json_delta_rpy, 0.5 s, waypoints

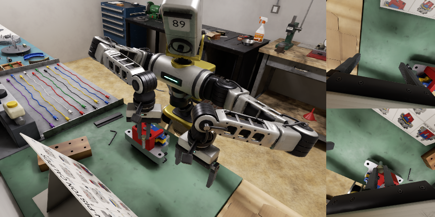R 365 102 174, 0 0 -100, 69 -72 0, 17. L 350 310 148, 0 0 -100, -1 -100 0, 110. Base. Camera 747 505 664, -63 -54 -56, -67 74 6

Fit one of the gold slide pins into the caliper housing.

{"right": {"position": {"x": -49.5, "y": 37.3, "z": -33.9}, "rotation": {"roll": 0.4, "pitch": 0.2, "yaw": 0.7}, "grip": 0.09}, "left": {"position": {"x": -0.2, "y": 0.0, "z": -0.3}}, "base": {"forward": -0.2, "left": 0.0, "turn_left": 0.0}}
